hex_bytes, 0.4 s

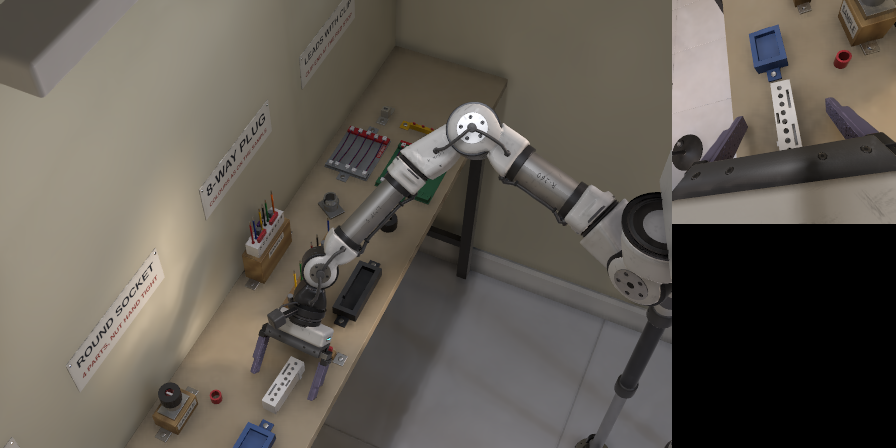R -143 1501 820, -32 74 -59, -88 0 48, 110. Camera 1534, -3 79 62, 100 3 0

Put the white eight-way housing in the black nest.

8007FF8008008008005D1
